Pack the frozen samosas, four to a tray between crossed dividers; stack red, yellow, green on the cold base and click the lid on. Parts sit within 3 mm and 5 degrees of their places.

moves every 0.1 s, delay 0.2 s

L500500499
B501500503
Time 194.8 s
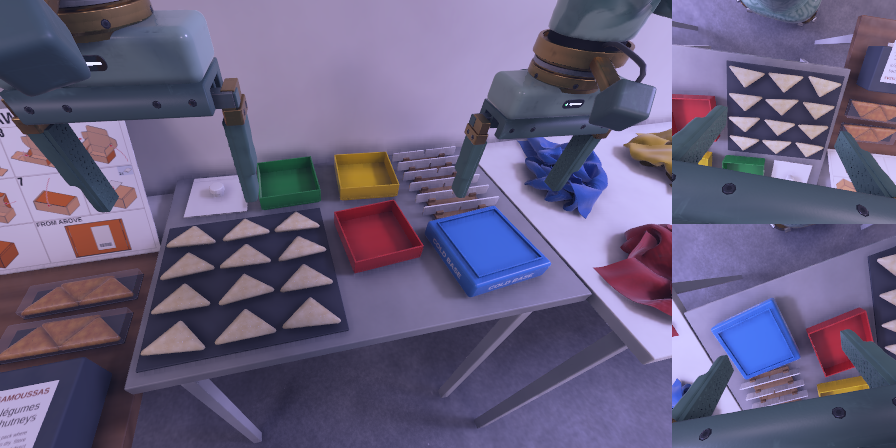C546 R551553323500600501400500491110e613511288 L466537301500600501401500489110e400487272 E494547

R500499499 B504499510
B509498518
B513497527
B516496535
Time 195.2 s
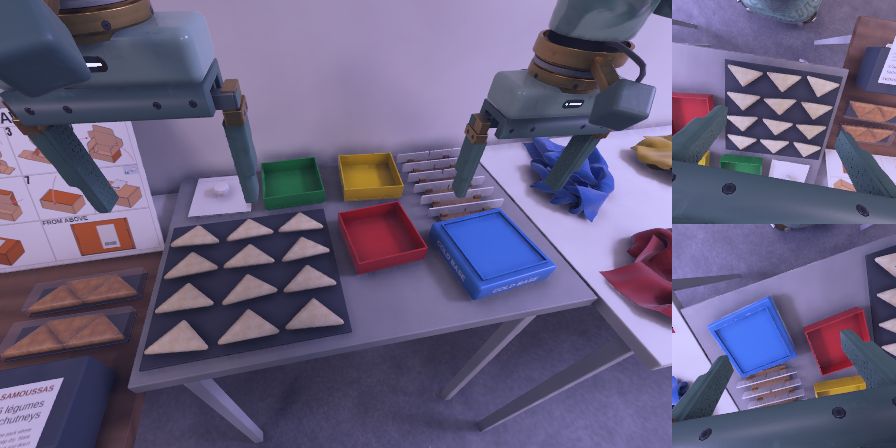C546 R551553323500600501400500490110e614511287 L466537301500600501401500489110e400487272 E494547

B519496541
B521496545
B522496547
L500499500 B522495548
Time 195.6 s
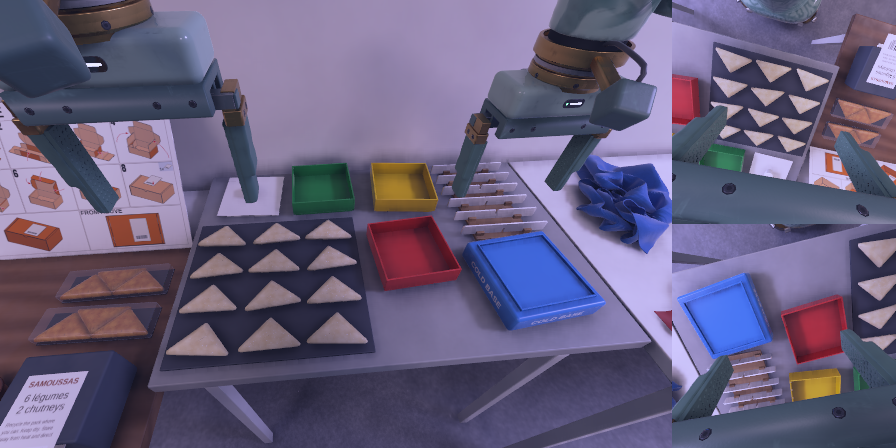C546 R551553323500600501400500490110e614511285 L466537301500600501401500489110e400487272 E494547

B522495546
B520496543
B517497537
B514497530
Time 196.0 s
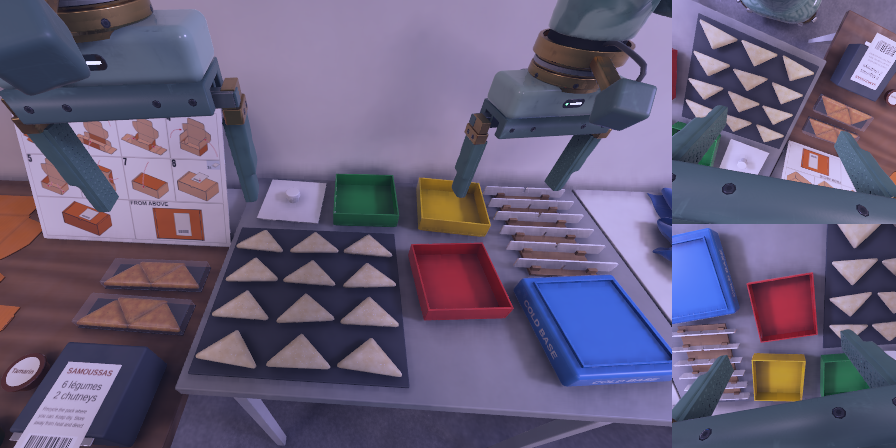C546 R551553323500600500400500490110e614511285 L466537301500600501401500489110e400487272 E494547

B510497521
B506499512
hold
hold
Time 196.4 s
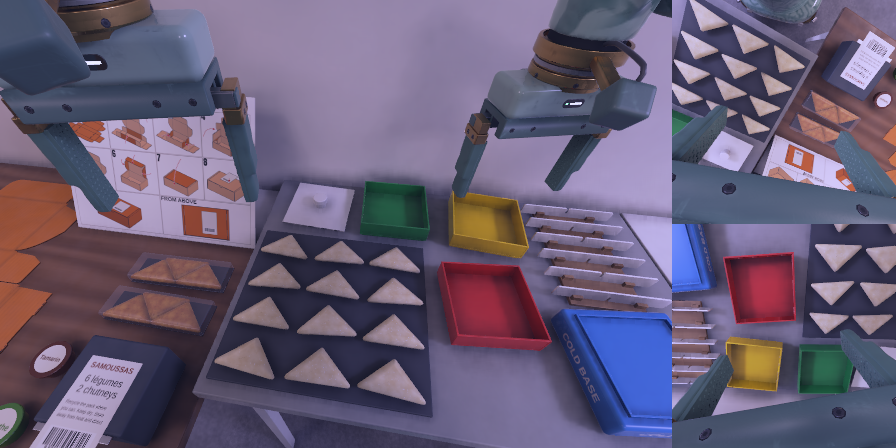C546 R551553323500600500400500490110e613511287 L466537301500600501401500489110e400487272 E494547

hold
hold
hold
hold
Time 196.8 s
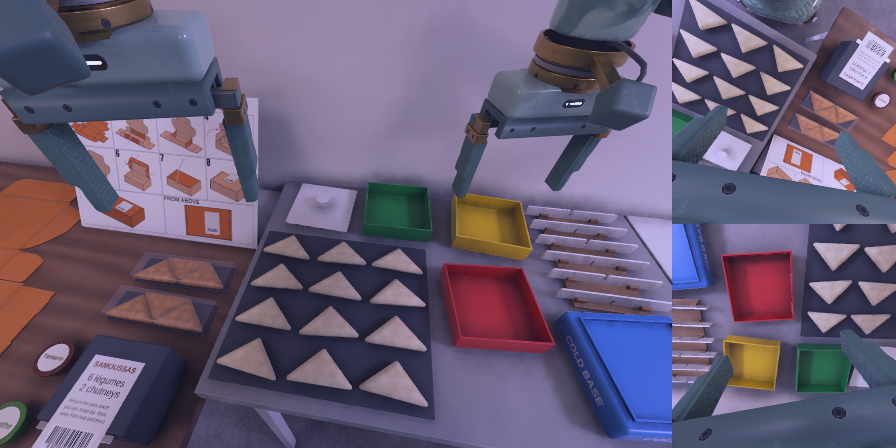C546 R551553323500600500400500491110e613511288 L466537301500600501401500489110e399487272 E494547

E499500
E485499
E462498
E443496
E443496
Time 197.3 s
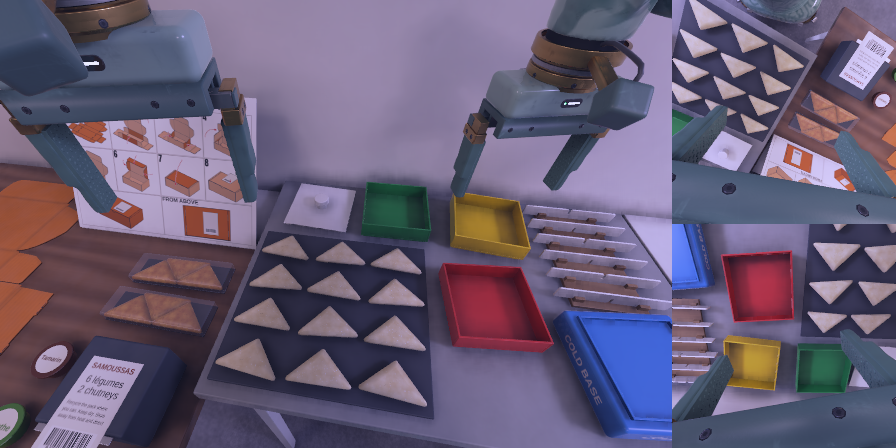C546 R550553324500600500401500489110e612511289 L465537300500600501401500488110e399487270 E493547

hold
hold
hold
hold
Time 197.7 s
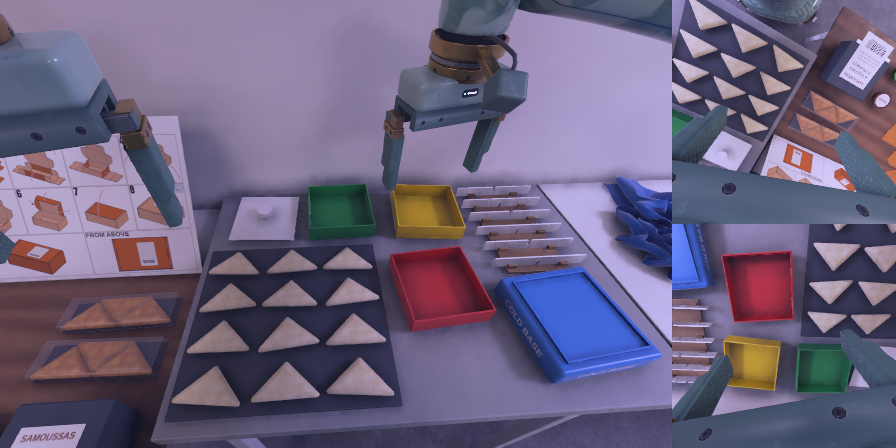C545 R529553332500600500405500468110e597512313 L451538291500600501406500466110e393488247 E481546

hold
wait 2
R492504493500501500500 L493504493500505500500
R482510486500502500487 L484509486500511500500
R470517478500504500500 L474514478500517500500
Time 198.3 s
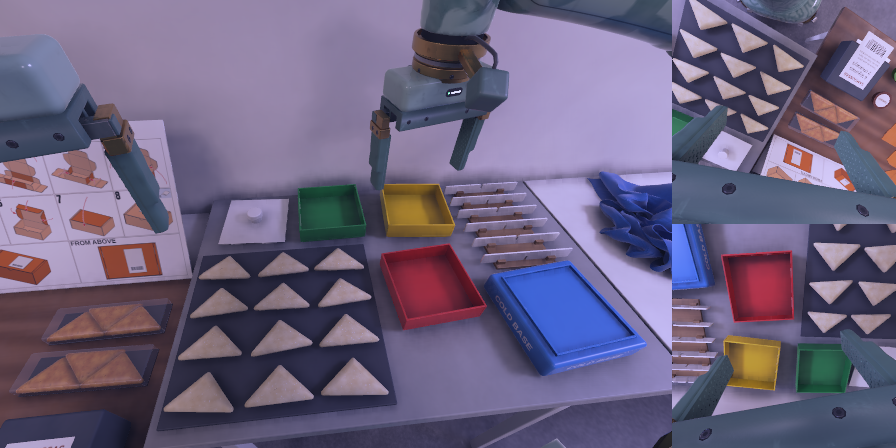C545 R526553333500600500406500466110e595512315 L449538290500600501407500464110e393488245 E479546

R463522472500505500500 L467517472500522500500
R459524468500506500500 L463520469500525500500
R458525467500506501500 L462522467499527500500
R457526467500506501500 L461522466499527500500
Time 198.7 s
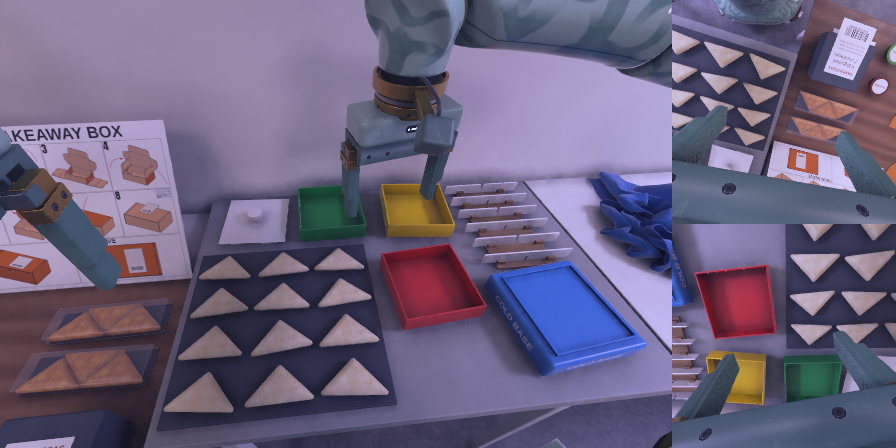C545 R515560324501600501404501471097e586514320 L439544281500600501401500488110e382496237 E479546

R457525468499506501500 L461522467499527500500
R457525467499506501500 L461522467499527500500
R457526467500506501500 L460522466499527500500
R457526467500506501500 L460522466500527501500
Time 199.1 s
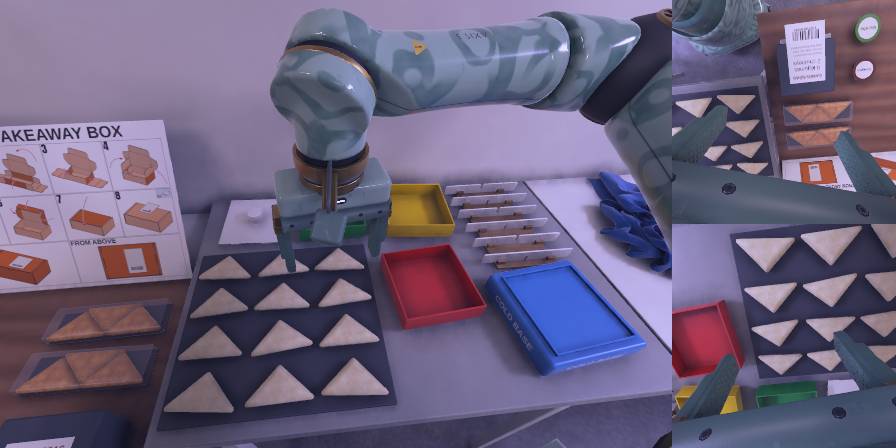C545 R496572310501600500402501480097e566520326 L422554267501600501404500529110e369512218 E479546

R456526467500506501500e447523496 L461522466500527501500
R457525468500506501500e447524491 L461521467500527501500
R457526467500506501500e448522486 L461522467499527500500
R459525468500505501500e452520482 L462521468499526500500
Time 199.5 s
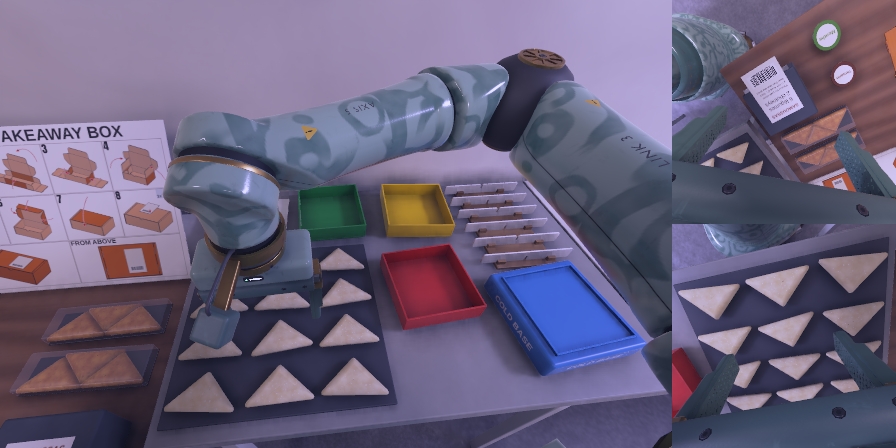C545 R477583296501600500401501489097e543529327 L404564252501600501424500565110e367528193 E479546

R462522471500505501500e458518481 L465519471500523501500
R471518478500504501500e468515483 L474514478500518501500
R480512486500503501500 L483509486500512501500
R490506494 L491505493500506501500
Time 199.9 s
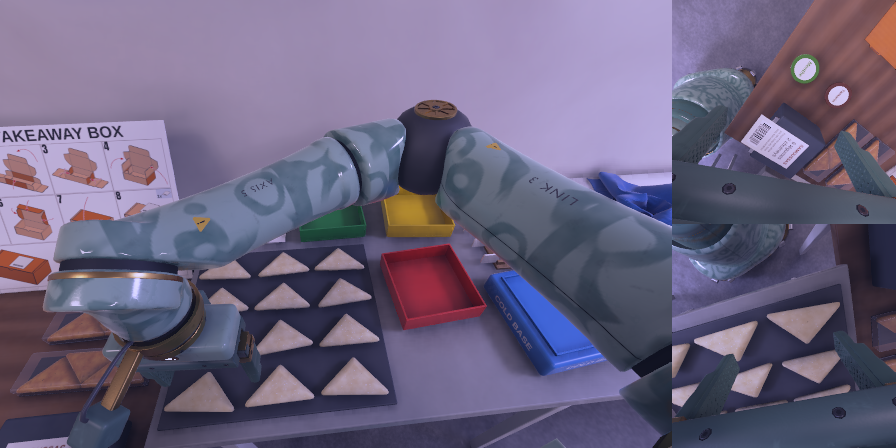C545 R459594282501600500400501498097e521537319 L388573239501600500454500589110e375539171 E479546

hold
R500500500
hold
hold
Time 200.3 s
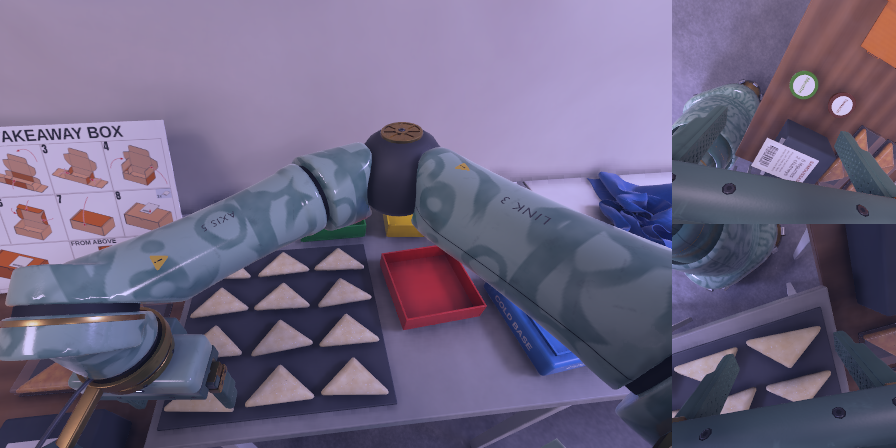C545 R454598279500600500400500500097e516540316 L383576235500600500465500594110e378542166 E479546

hold
R501508507
R500516512500501500500
R500517508
R500514502
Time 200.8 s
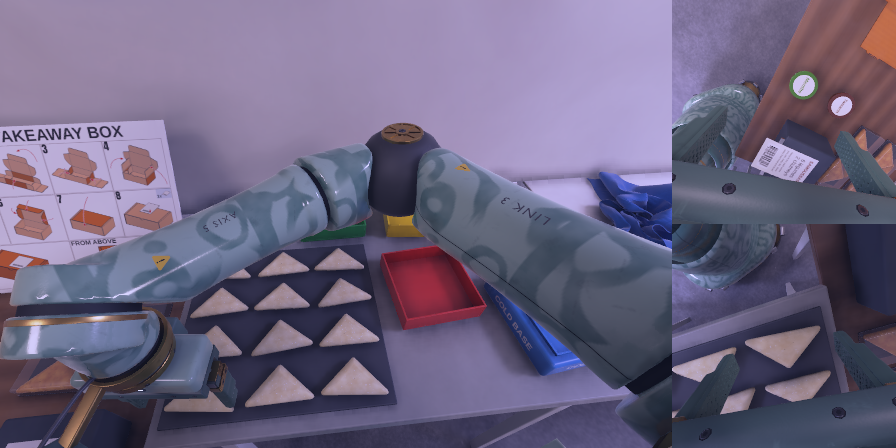C545 R454599280500600500400500500097e516541316 L383576235500600500464500593110e378542166 E479546

R500512498
R501510496
R501506494
R500503493
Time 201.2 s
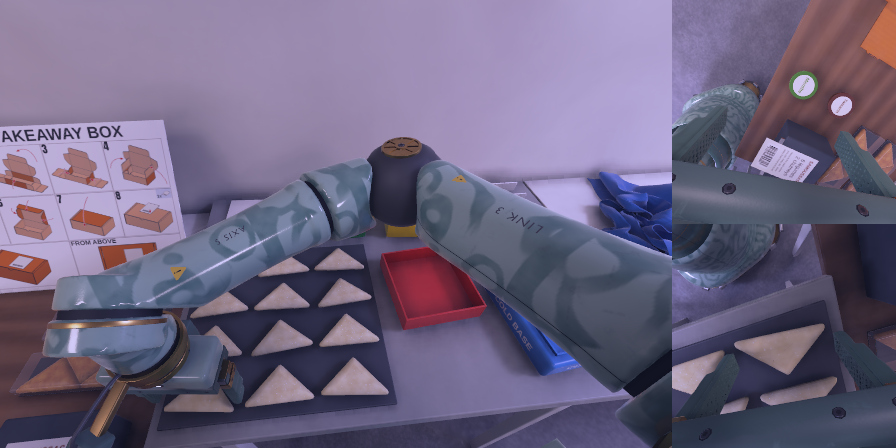C545 R453606282500600500400500501097e517545316 L383576235500600500464500593110e378542166 E479546

hold
hold
hold
R500499500500500500488
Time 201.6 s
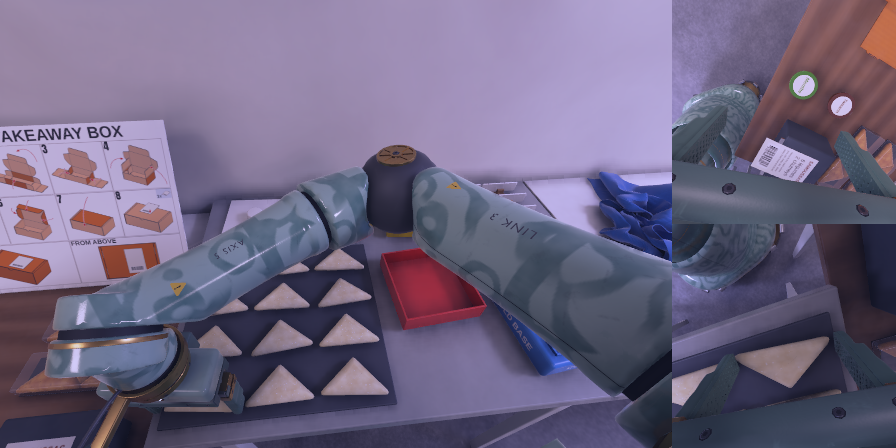C545 R453608280500600500400500501097e516546315 L383576235500600500464500593110e378542166 E479546

hold
hold
hold
R501494500
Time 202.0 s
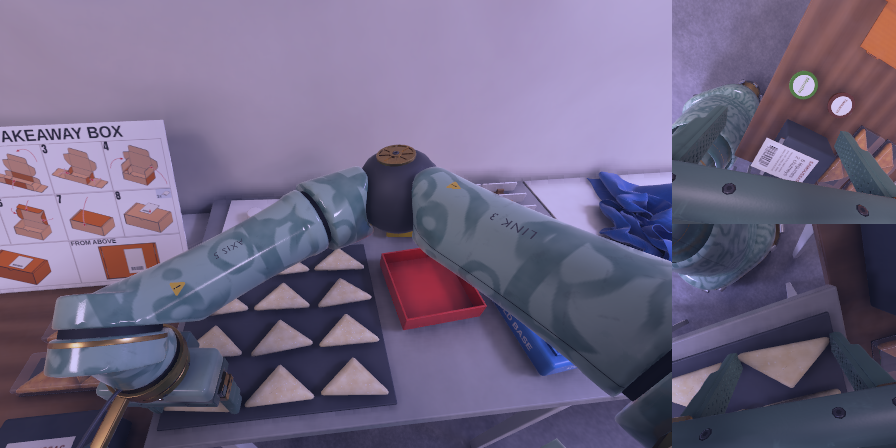C545 R453608280500600500400500501089e516546315 L383576235500600500464500593110e378542166 E479546

R501482500500500500496
R509477505500509500500
R523480515500523499500e524496514
R536486525500535499500e538504519
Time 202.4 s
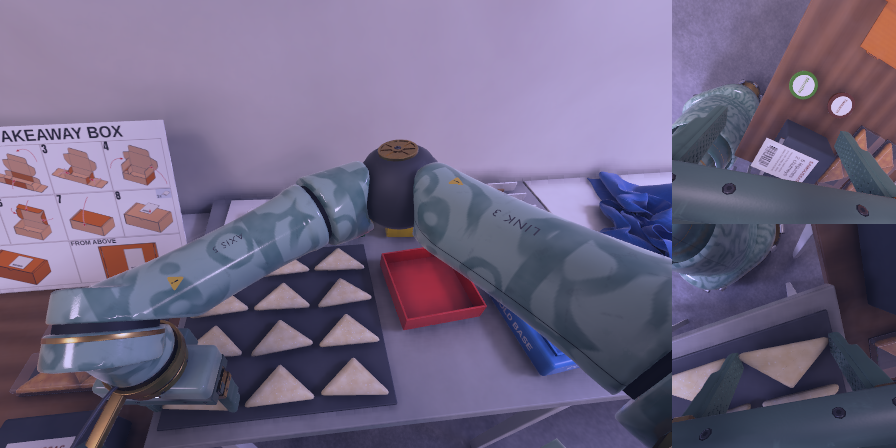C545 R453604280500600500400500501087e516544316 L383576235500600500464500593110e378542166 E479546

R544492530500543499500e548508519
R548496531500547499500e553510516
R549497531500549499500
R548498531500548498500
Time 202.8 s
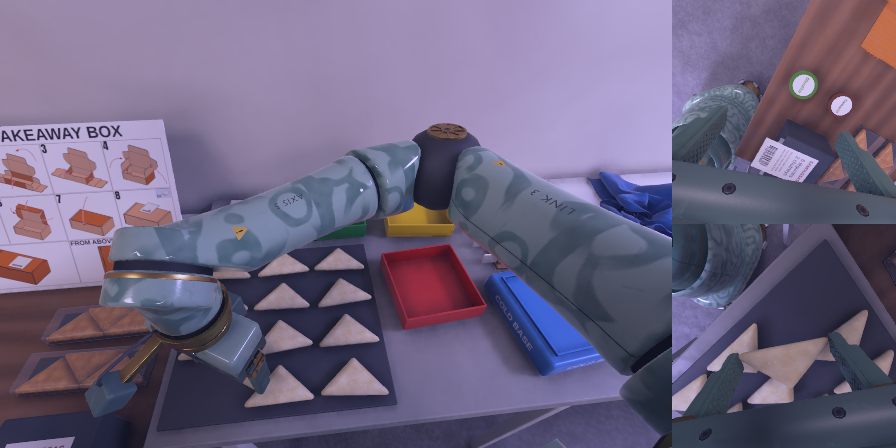C545 R467598289499600500412500547087e532544323 L383576235500600500464500593110e378542166 E479546

R548498532500548498500
R549498532500548499500
R549497533500548499500e558509493
R549497533500548499500
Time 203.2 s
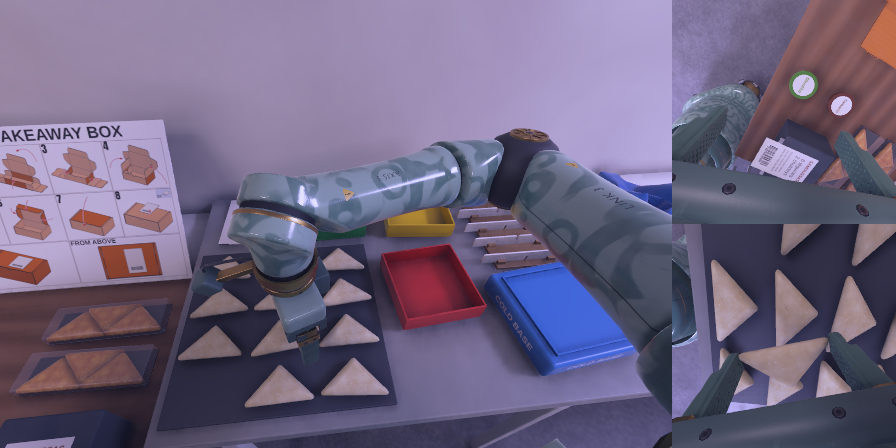C545 R488597303500600500467500594087e557548327 L383576235500600500464500593110e378542166 E479546

R549498532500548498500
R548498531500548498500
R548497532500548499500
R548498532500547499500
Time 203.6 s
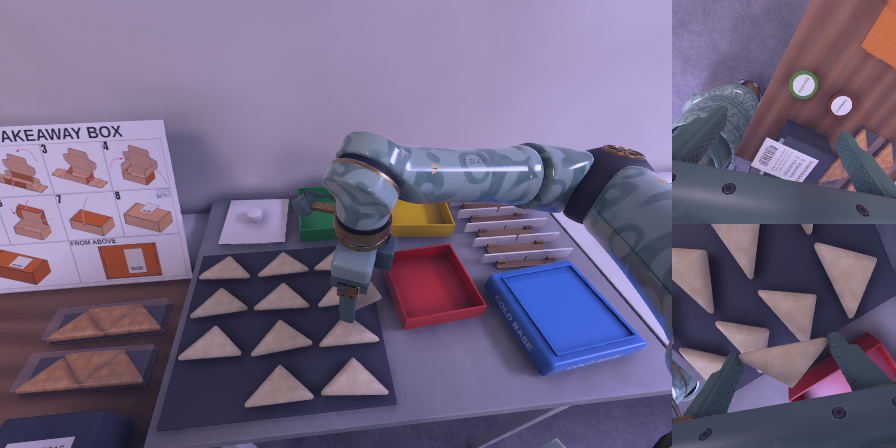C545 R509595317500600499538501592087e581551322 L383576235500600500464500593110e378542166 E479546

R546501530501545499500
R539503525501538499500
R528504519500527499500
R516503511500516499500
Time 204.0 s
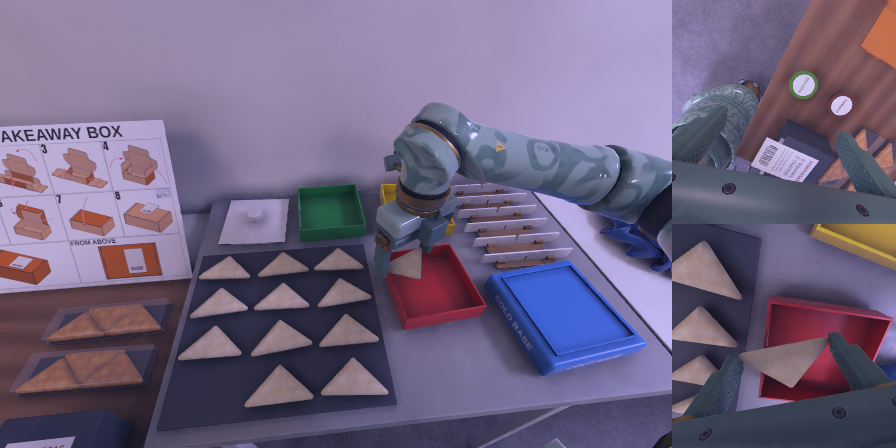C545 R530595331499600500589501545087e600550313 L383576235500600500464500593110e378542166 E479546

R507501504
R502500500501502500500
hold
hold
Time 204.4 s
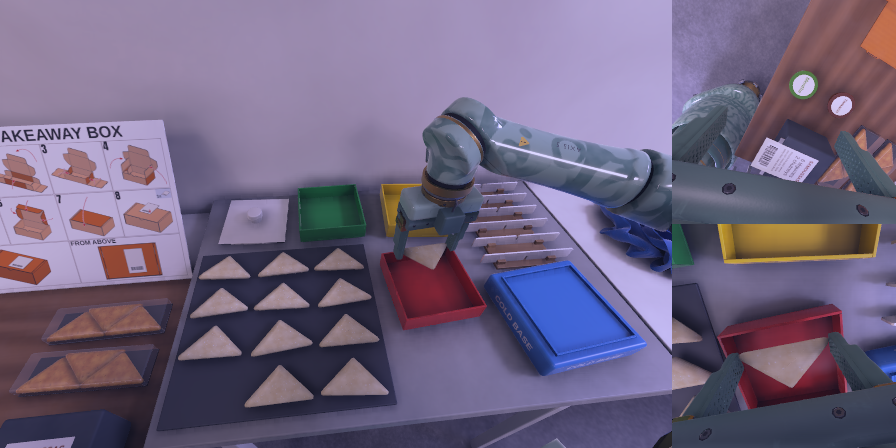C545 R538596337500600500598500519087e605550310 L383576235500600500464500593110e378542166 E479546

hold
R498504501499499500500
R497509501499498500500
R498515502
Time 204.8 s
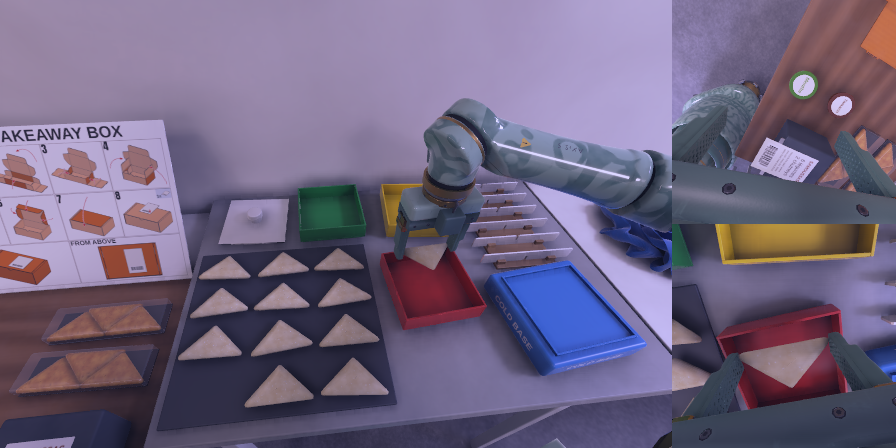C545 R538596337500600500598500518087e605550309 L383576235500600500464500593110e378542166 E479546

R499519503
R499518503
R499515502
R500509501
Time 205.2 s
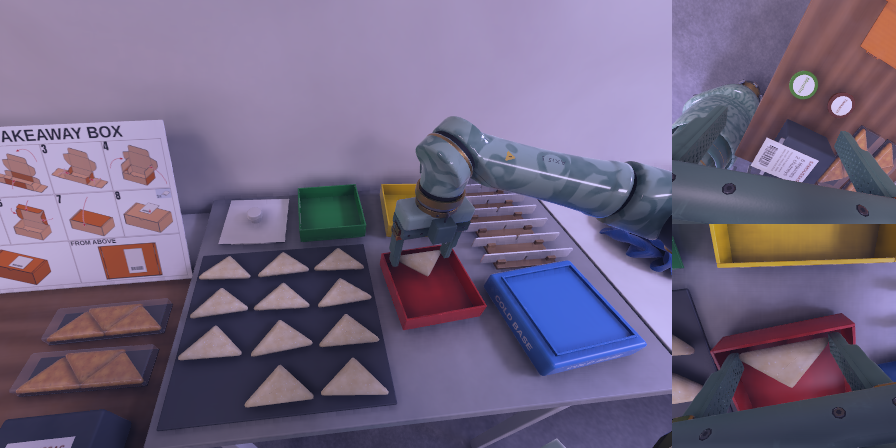C545 R537604338500600499598500520087e604553310 L383576235500600500464500593110e378542166 E479546

hold
hold
hold
R500500499500500500510
hold
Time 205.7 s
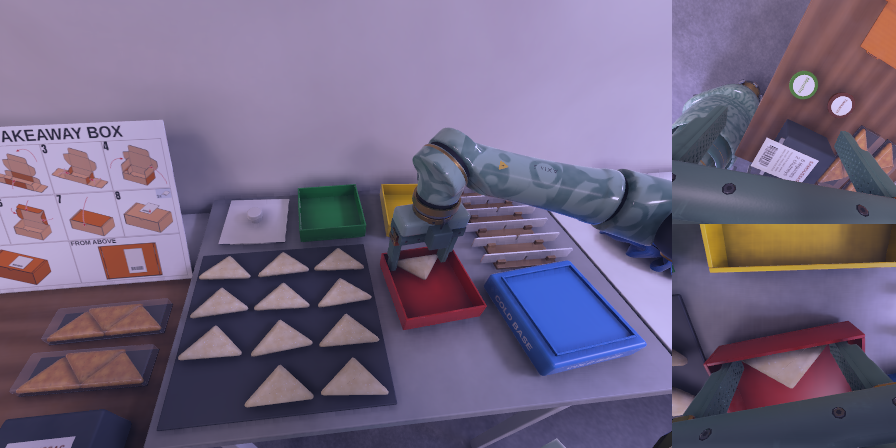C545 R537607338500600499598500520087e603555309 L383576235500600500464500593110e378542166 E479546

hold
hold
R500496500
R500491499
R501484498
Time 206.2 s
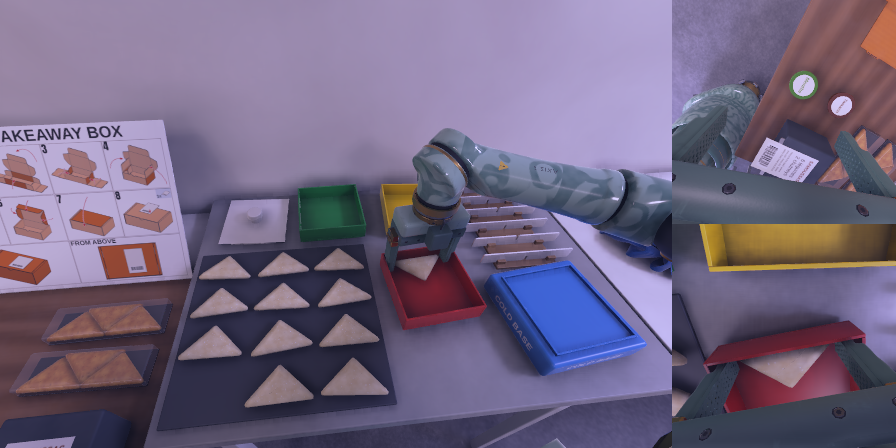C545 R537607338500600499598500520097e603555309 L383576235500600500464500593110e378542166 E479546

R501478498
R493478491
R481482479499501499500
R471488469497503499500
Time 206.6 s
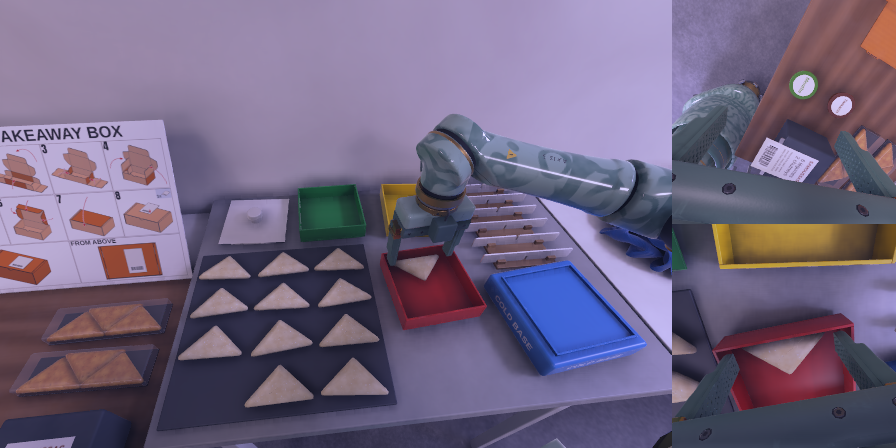C545 R537600338500600499598500520097e604552310 L383576235500600500464500593110e378542166 E479546

R466495463496503499500
R464499460496503499500
R462499459497503500500
R463500460497503500500
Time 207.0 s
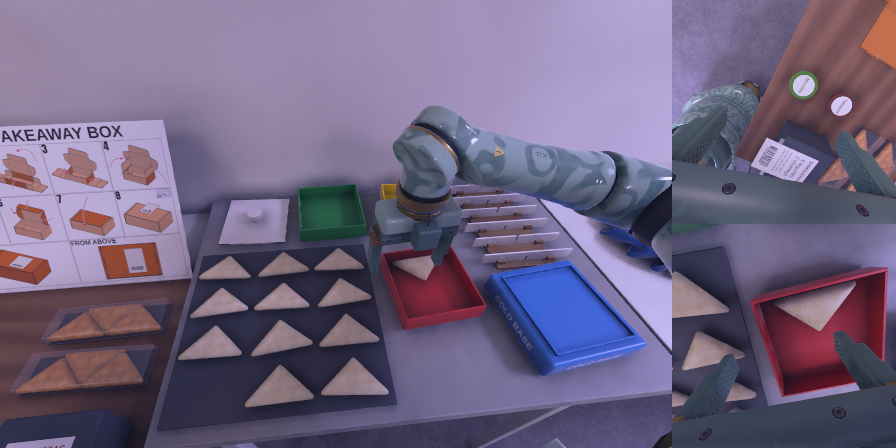C545 R526595325501600496599500516097e596553315 L383576235500600500464500593110e378542166 E479546

R466503462496503500500e463508511
R472504468e469503509
R481504478498501500500
R489503487
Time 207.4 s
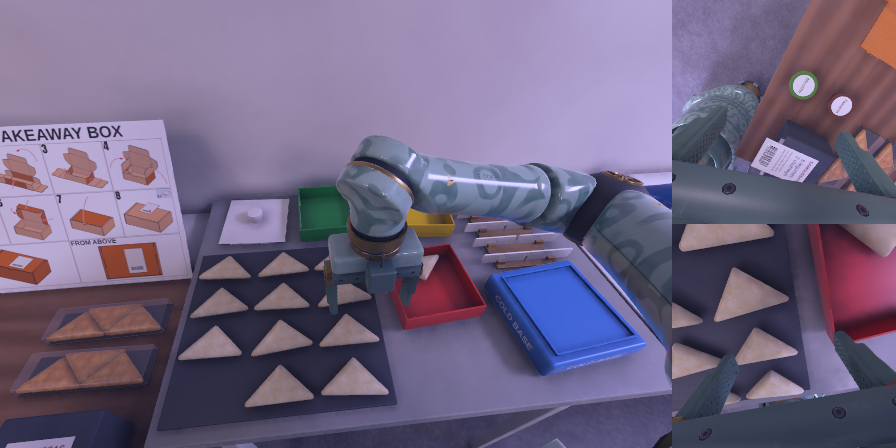C545 R510596308502600492599499511097e579558321 L383576235500600500464500593110e378542166 E479546

hold
R499500499
hold
hold
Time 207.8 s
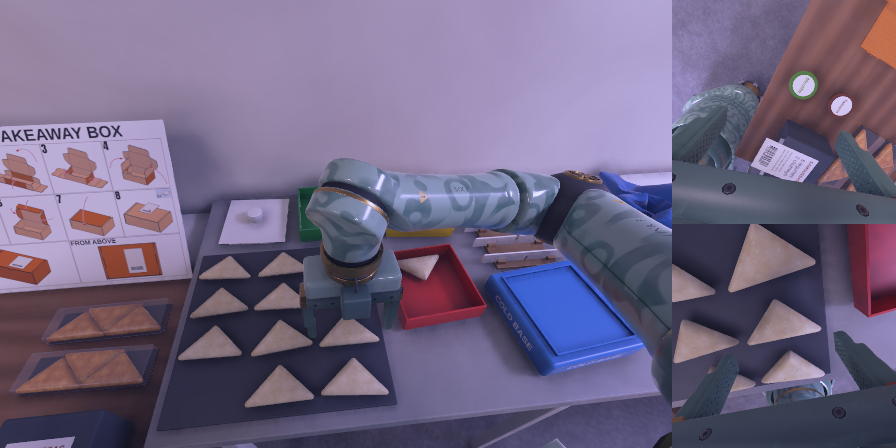C545 R504597302502600490599499511097e572559322 L383576235500600500464500593110e378542166 E479546

R501510506499501501500
R502519512499502501500
R501520509
R500517503
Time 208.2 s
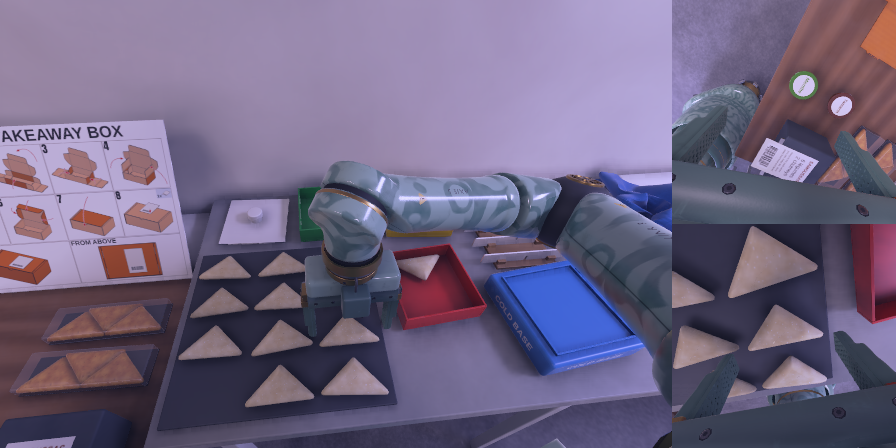C545 R504600304501599489600500510097e573560322 L383576235500600500464500593110e378542166 E479546

R500513497
R501509493
R501505492
R501502493
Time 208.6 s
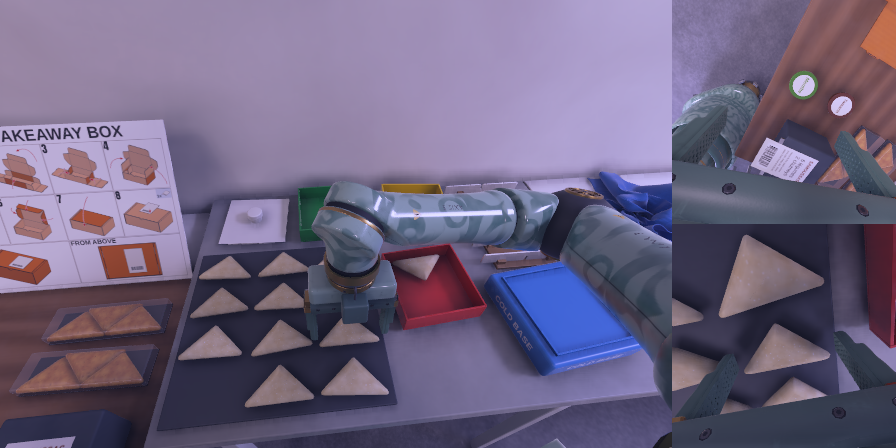C545 R504607304501599489600500509097e575564320 L383576235500600500464500593110e378542166 E479546

R501501495
hold
hold
R500499500
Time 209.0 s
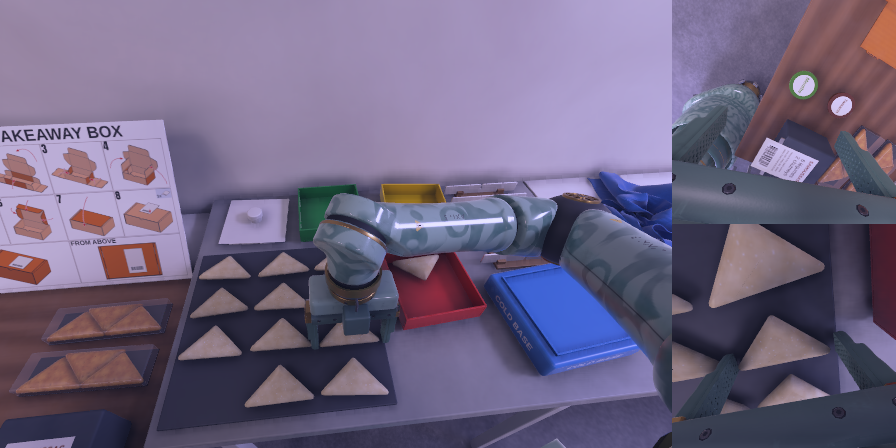C545 R505608302501599489600500509097e575565319 L383576235500600500464500593110e378542166 E479546

hold
hold
R500500500500500500488
hold
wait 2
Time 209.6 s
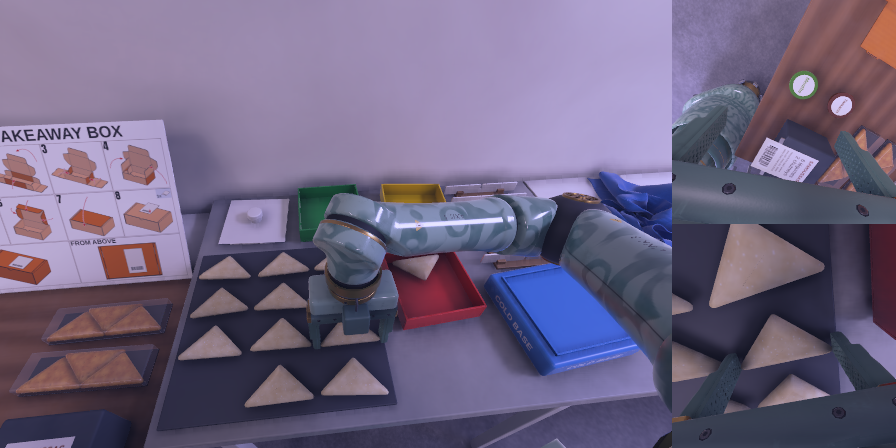C545 R505608302501599489600500509090e575565319 L383576235500600500464500593110e378542166 E479546

R500493499
R500482499
R508475504500500500496
R522474513500499500500
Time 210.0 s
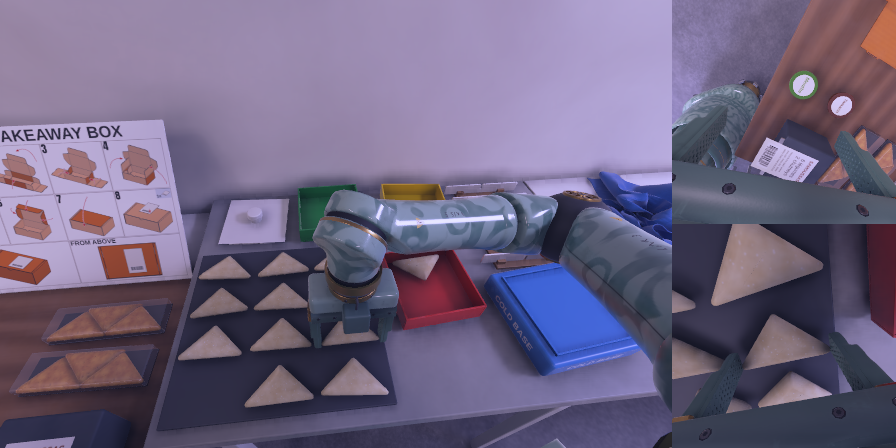C545 R505606302501599489600500509088e575565319 L383576235500600500464500593110e378542166 E479546

R537478521500497500500
R548487527500496500500
R552494528500496500500
R551497528500497499500
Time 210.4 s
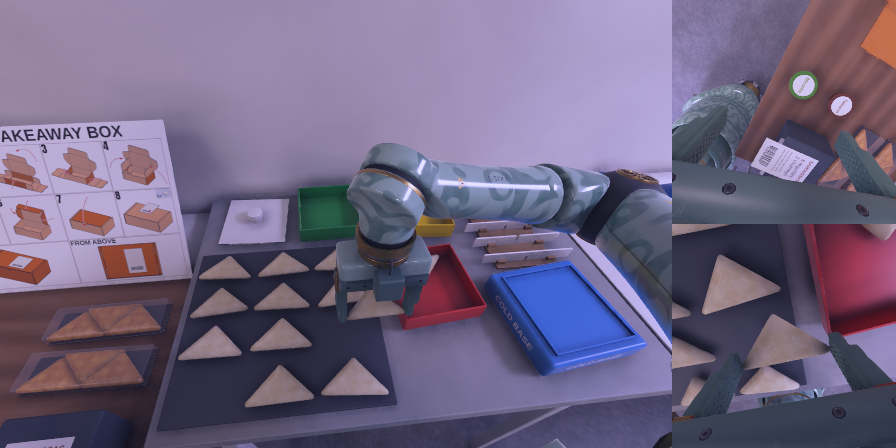C545 R516596309500599489599501512087e584557320 L383576235500600500464500593110e378542166 E479546

R544500524501497499500
R533503518
R519503510
R507501504
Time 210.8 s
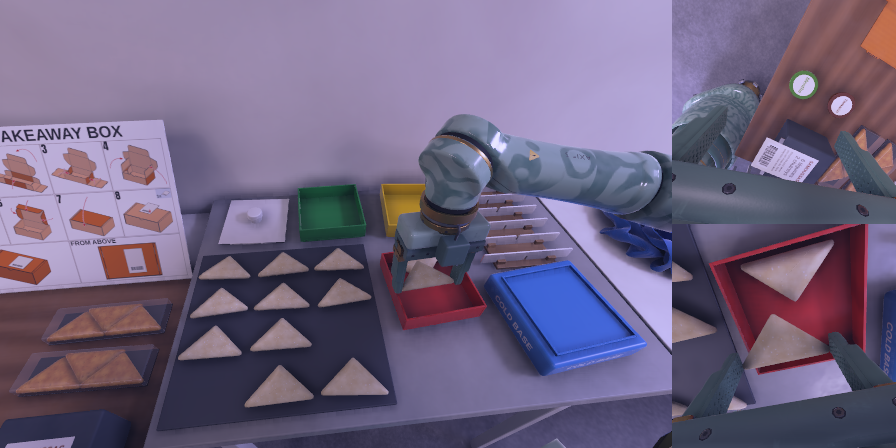C545 R537596320501599490599501517087e605549310 L383576235500600500464500593110e378542166 E479546

hold
R500500500
R500500499500499500500
hold
hold
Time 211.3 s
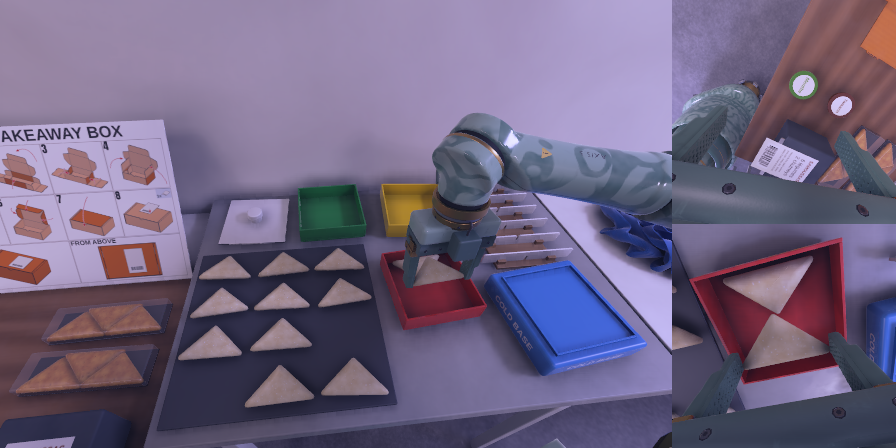C545 R540596322501599490599500517087e609547307 L383576235500600500464500593110e378542166 E479546

R502501494
R503503488500501500500
R504504484
R504506482
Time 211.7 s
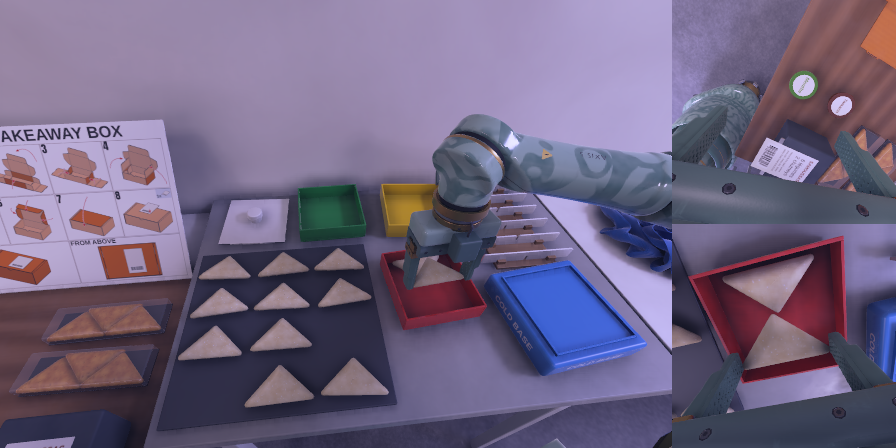C545 R540597321501599490598500518087e609547307 L383576235500600500464500593110e378542166 E479546

R503512487499500499500
R501518493
R500520496
R501516496
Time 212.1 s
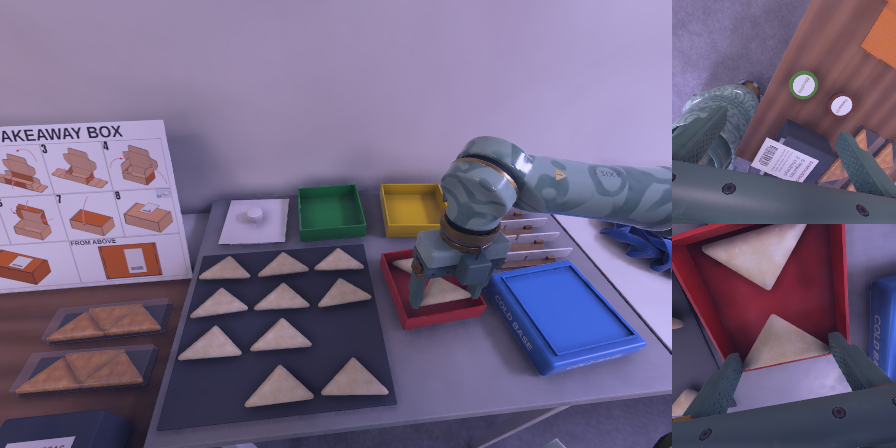C545 R542600314502599490599500517087e611548304 L383576235500600500464500593110e378542166 E479546

R501508498
hold
R500500500
hold
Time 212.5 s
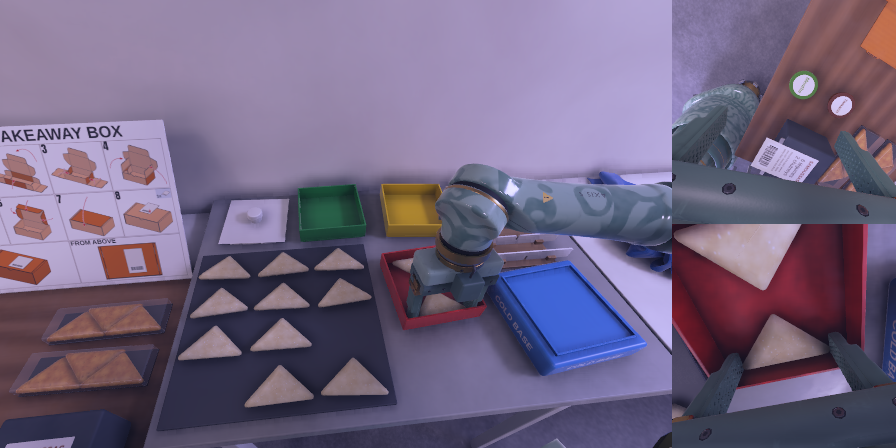C545 R542607313502599489599500517087e611551303 L383576235500600500464500593110e378542166 E479546

R500500499500500500510
hold
R500499500
hold
R500499500
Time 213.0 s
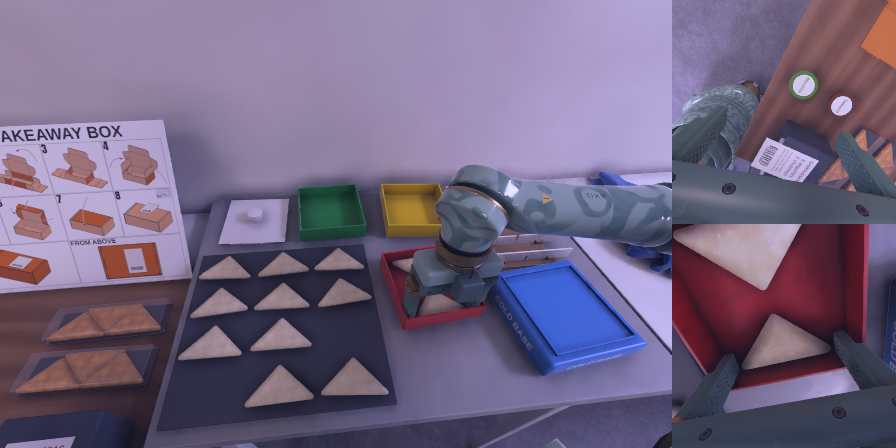C545 R542607313502599489599500517097e612551303 L383576235500600500464500593110e378542166 E479546

R500494500
R500487501
R500480502
R497476500
R484479493501501501500
